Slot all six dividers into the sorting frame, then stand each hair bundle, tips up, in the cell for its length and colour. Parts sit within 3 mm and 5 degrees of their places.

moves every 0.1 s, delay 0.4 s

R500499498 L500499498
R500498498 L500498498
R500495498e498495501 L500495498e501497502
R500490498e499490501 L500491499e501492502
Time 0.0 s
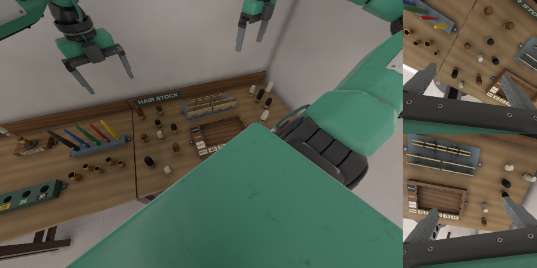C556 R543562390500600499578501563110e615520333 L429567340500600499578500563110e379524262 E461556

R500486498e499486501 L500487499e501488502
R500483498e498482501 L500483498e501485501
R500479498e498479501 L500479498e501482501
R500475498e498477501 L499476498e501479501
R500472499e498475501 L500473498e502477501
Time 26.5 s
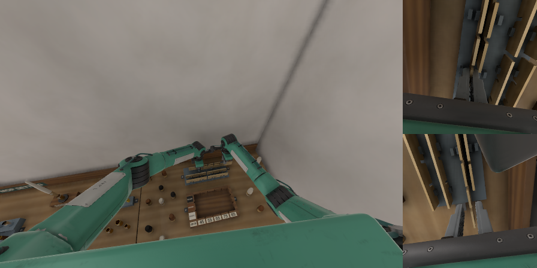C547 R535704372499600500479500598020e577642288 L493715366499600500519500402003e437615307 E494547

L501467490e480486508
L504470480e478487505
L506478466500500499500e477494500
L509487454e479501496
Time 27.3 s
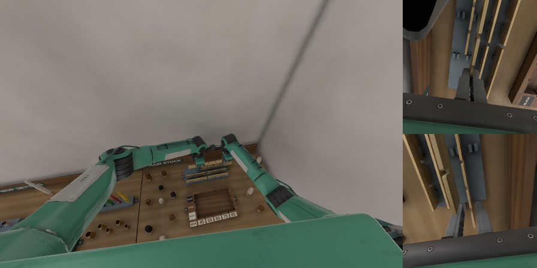C547 R535704372499600499479500598020e577642288 L494697360500600500519500402003e421607310 E494547

L512512445500500499500
L510518452
L506520467500500499500
L503518484
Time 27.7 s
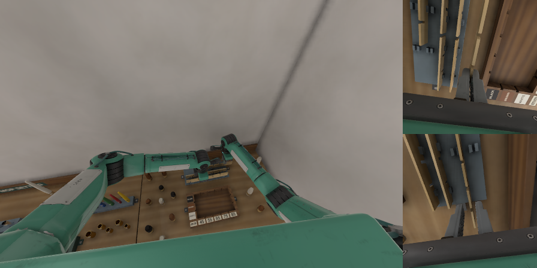C547 R536704372499600499479500598020e577642289 L500695333501600501519500402003e414610307 E494547

L500510495
L500503498
hold
hold
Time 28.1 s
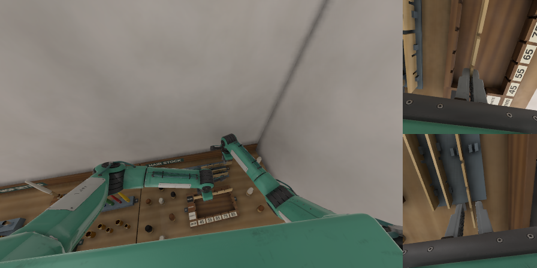C547 R535704372499600500479500598020e577642289 L504702313502600501519500402003e415618302 E494547

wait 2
L500499500
hold
L500499500
hold
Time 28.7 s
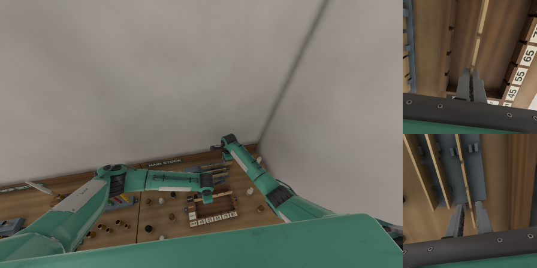C547 R535704372499600500479500598020e577642289 L504705312503600501519500402003e415619301 E494547

hold
R497506498 L499502498500500499500
R495514498 L499504498500500498500
R496516498 L498506498500500497500
R498515499 L498507499
R499513499 L497506498501500499500
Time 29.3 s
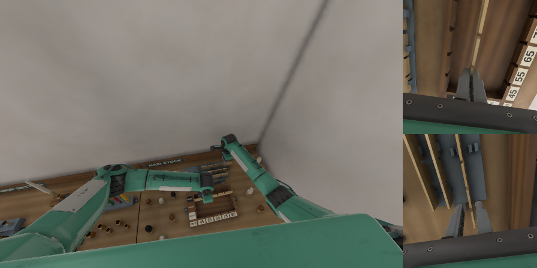C547 R535704372499600500479500598020e577642289 L504705312503600501519500402003e416619301 E494547

R500509499 L497505498
R500505499 L498506498500500501500
L499509499499500503500
R499500499 L500510499499500504500
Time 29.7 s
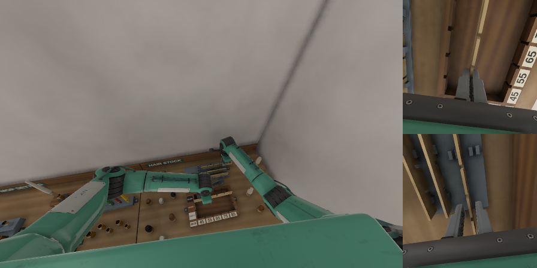C547 R534711372499600499479500598020e575642289 L504708312506600500519499402003e414621299 E494547

L500510499499500504500
L500508499
L500505499500500501500
hold
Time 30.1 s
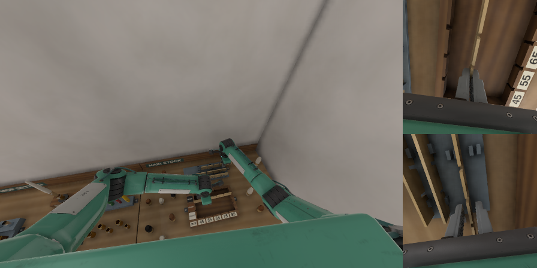C547 R534714372499600499479500598020e574642289 L503711312504600501519500402003e415622299 E494547

hold
hold
R500499499500500500480 L500500499500500500516
hold
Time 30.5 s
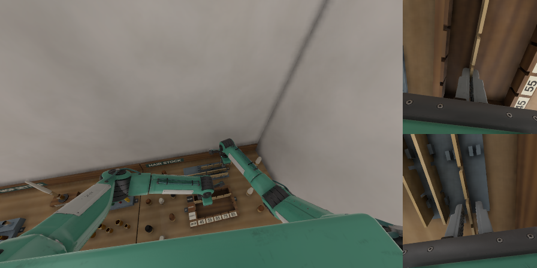C547 R534714372499600500479500598020e574642289 L504714312500600500519500402003e419623298 E494547

hold
hold
R500493499 L500494499e499495504
R499483499 L500486499
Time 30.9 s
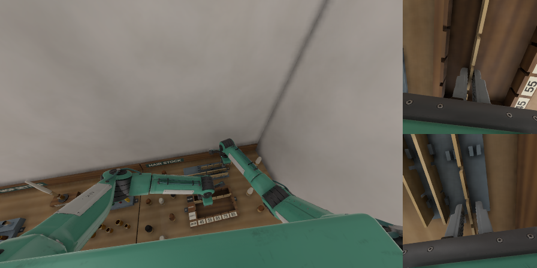C547 R534714372499600499479500598010e574642289 L504715312499600500519500402018e419623298 E494547

R502474491 L498477502
R507470477 L496469507
R512475460 L491472517
R515486444500500501500e529513455 L484485530
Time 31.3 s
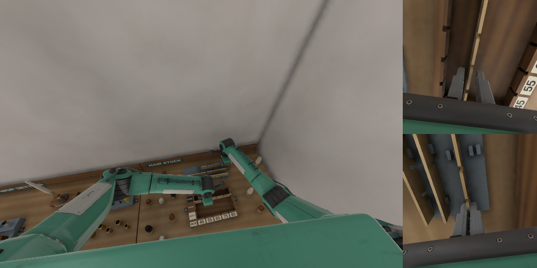C547 R534712372499600500479500598003e574642289 L504713312500600500519500402019e419623299 E494547

R513495435e528513447 L479495542
R506499432499501501500e524510447 L475499550
R496500432e517507450 L474500553
R485500433499500501500e509506453 L474501553
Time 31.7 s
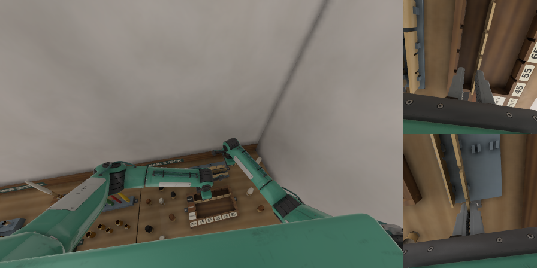C547 R538702360499600500479500598003e582645281 L501702318500600500519500402019e415617302 E494547

R475501436e501506457 L479504543
R469503440e494506462 L486507527
R472504452 L493507512
R480507468500500501500
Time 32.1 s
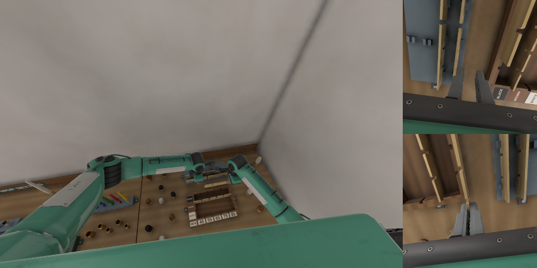C547 R540701335497600500480499598003e593649257 L492702337499600499519499402019e412612306 E494547

R489507483 L499500500
hold
hold
hold
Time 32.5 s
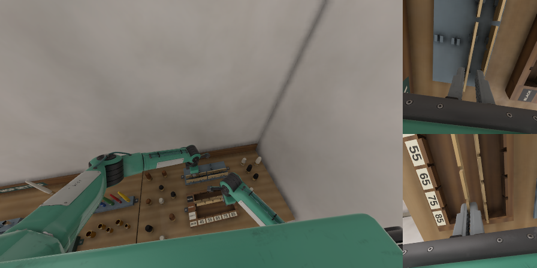C547 R527702309496600500480500598003e592652241 L486705351500600499519499402019e414611307 E494547

hold
hold
R500502498500500501500 L503506500
R501505498 L506513501
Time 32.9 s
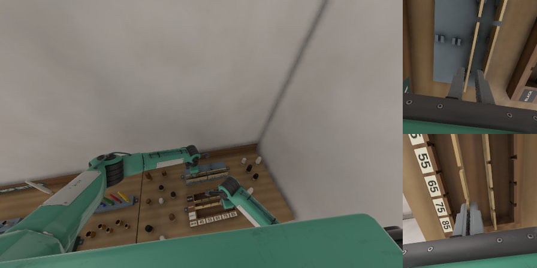C547 R526704306495600500480500598003e591652238 L486705351500600499519499402019e414611307 E494547

R502507498499500502500 L505516500
R501507499 L502514499
R502506500 L500512499
R503505500 L500509499
R502506499 L499505499
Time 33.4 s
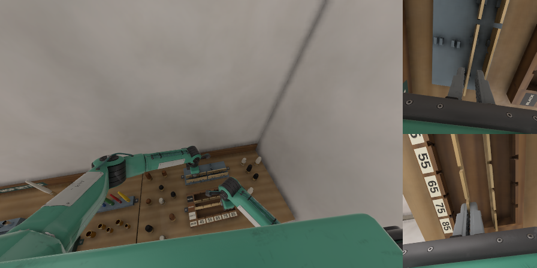C547 R526705306495600499480500598003e592652237 L487708351500600499519499402019e416613307 E494547

R501508499501500498500 L499502499
R500510499501500496500
R499511499501500495500
R499508499
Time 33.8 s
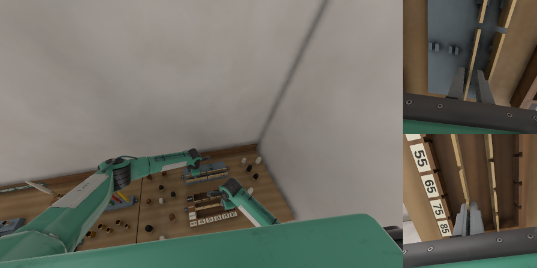C547 R527708306493600498480500598003e592651237 L488714351500600499519499402019e420615305 E494547

R499505499500500499500
hold
hold
hold
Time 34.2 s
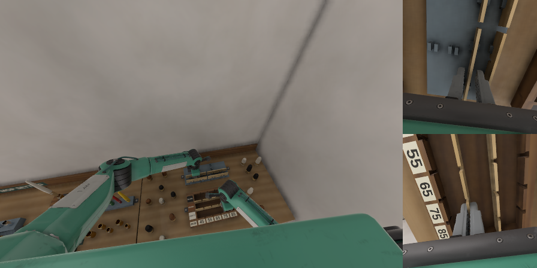C547 R526712306498600500480500598003e591652237 L488715351500600499519499402019e420616305 E494547

R500499499
hold
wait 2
R499499499500500500516 L500499499500500500481
hold
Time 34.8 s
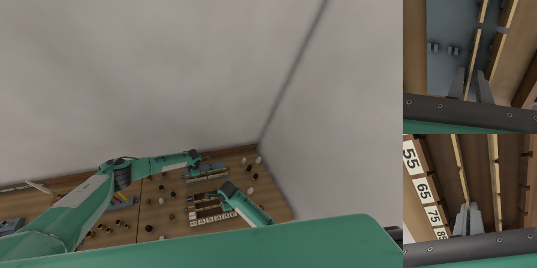C547 R526713306498600500480500598003e590652238 L488715351500600499519499402019e420616305 E494547

hold
hold
R500497499 L499495498
R500490499 L499485498
R500480501 L501474494500494500500
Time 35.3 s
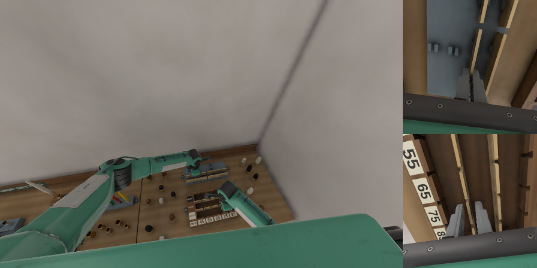C547 R526713306498600500480500598019e590652238 L488715351500600499519499402003e420616305 E494547

R499468508 L505465482501480500500
R499464519500500499500 L507464471501468500500
R499473536 L509475464501463499500e484504492
R499485549 L510487461501461499500e490512488
